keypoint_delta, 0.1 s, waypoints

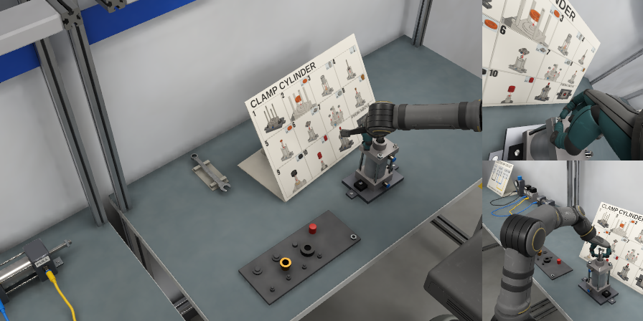R 289 1080 1075, 0 100 0, 13 0 99, 3, tips 15 27 90, 16 49 92, 6 37 61. Base. Camera 1220, -2 72 69, 100 3 0

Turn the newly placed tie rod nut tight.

R499500500500501496501501505t502498500i499504500m500500500 B500500500
